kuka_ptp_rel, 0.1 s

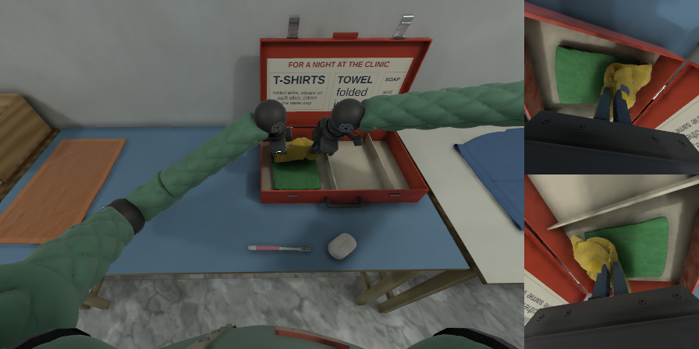R joints 95 52 -115 120 -115 51 169, 716 -183 123, 33 23 -92, -94 8 -32, 7. L joints 43 19 -54 112 -143 97 157, 715 -71 122, 34 -22 -92, 94 9 32, 7. Torso joints 707. Base. Head 0 50. Camera 141 -3 681, 64 0 -77, 0 -100 0

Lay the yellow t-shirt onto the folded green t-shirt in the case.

R: PTP_REL {A1 -0.62, A2 0.24, A3 0.11, A4 0.57, A5 -0.96, A6 0.14, A7 0.63}
R: GRIP(4.5)
L: PTP_REL {A1 -0.57, A2 0.25, A3 -0.25, A4 0.58, A5 -0.41, A6 -0.12, A7 0.28}
L: GRIP(4.3)
SET_torso({t1 -1.3})
